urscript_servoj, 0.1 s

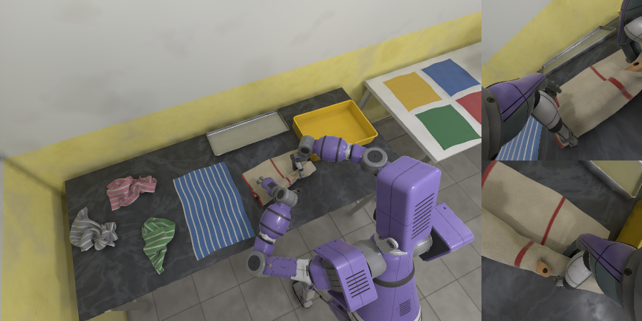R joints 112 5 -105 52 -81 78 -132, 542 8 55, -66 3 -75, 75 -3 -66, 25, tips 15 29 123, 22 70 126, 4 68 125, -13 67 122. L joints 57 45 -38 122 21 -87 55, 517 203 88, 10 2 -99, -98 -16 -10, 96, tips 15 11 123, 21 -104 125, 4 -104 126, -12 -105 121. Torso joints 429. Base. Camera 98 532 1308, 45 -19 -87, -38 -92 0
servoj([1.9486, 0.0894, -1.8297, 0.9019, -1.4060, 1.3615, -2.2987]) # right
rq_move(188) # right
set_thumb([0.015, 0.029, 0.123]) # right
set_index([0.022, 0.070, 0.126]) # right
set_middle([0.004, 0.068, 0.125]) # right
set_ring([-0.013, 0.067, 0.122]) # right
servoj([0.9930, 0.7870, -0.6552, 2.1290, 0.3739, -1.5216, 0.9645]) # left
rq_move(0) # left
set_thumb([0.015, 0.011, 0.123]) # left
set_index([0.021, -0.104, 0.125]) # left
set_middle([0.004, -0.104, 0.126]) # left
set_ring([-0.012, -0.105, 0.121]) # left
set_torso([0.429])
set_base([0.000, 0.000, 0.0000])

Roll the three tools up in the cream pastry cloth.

servoj([1.9255, 0.0469, -1.8278, 0.8000, -1.3934, 1.3831, -2.3379]) # right
rq_move(228) # right
set_thumb([0.017, 0.045, 0.119]) # right
set_index([0.021, 0.057, 0.123]) # right
set_middle([0.004, 0.062, 0.123]) # right
set_ring([-0.012, 0.064, 0.121]) # right
rq_move(1) # left
set_thumb([0.015, 0.011, 0.124]) # left
set_base([0.000, 0.000, -0.0001])
